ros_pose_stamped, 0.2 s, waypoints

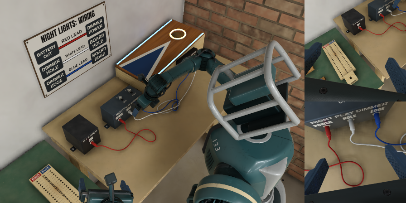R 483 -187 139, 38 -13 -91, -32 -95 0, 97. L 392 297 324, 60 -62 -50, -80 -48 -36, 110. Base. Camera 98 636 1088, 27 -65 -71, -93 -38 0
right_pose: {position: {x: 0.4827, y: -0.1867, z: 0.1388}, orientation: {x: 0.966, y: -0.156, z: 0.204, w: 0.035}}
right_gripper: {position: 0.0972}
left_pose: {position: {x: 0.3917, y: 0.2974, z: 0.3240}, orientation: {x: 0.706, y: -0.501, z: 0.492, w: 0.093}}
left_gripper: {position: 0.1100}
base: {forward: 0.0000, left: 0.0000, turn_left: 0.000}

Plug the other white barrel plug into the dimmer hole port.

right_pose: {position: {x: 0.4737, y: -0.1841, z: 0.1465}, orientation: {x: 0.966, y: -0.156, z: 0.201, w: 0.037}}
right_gripper: {position: 0.1097}
left_pose: {position: {x: 0.3917, y: 0.2973, z: 0.3240}, orientation: {x: 0.706, y: -0.501, z: 0.492, w: 0.093}}
base: {forward: 0.0000, left: -0.0001, turn_left: 0.000}
